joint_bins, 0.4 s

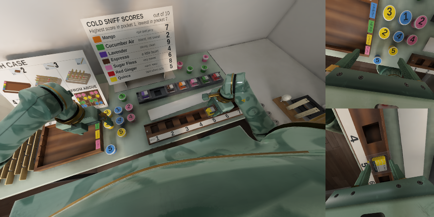R joints -7 33 6 129 158 146 49, 300 -351 56, 0 0 -100, 100 0 0, 53. L joints 47 47 -52 133 117 -139 124, 342 201 142, 0 0 -100, 0 -100 0, 110. Torso joints 337. Base. Camera 127 -19 573, 44 -14 -89, -30 -95 0

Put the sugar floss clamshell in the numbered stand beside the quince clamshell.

129 130 128 129 129 130 128 139 128 128 128 128 128 128 128 255 128 128 128 128
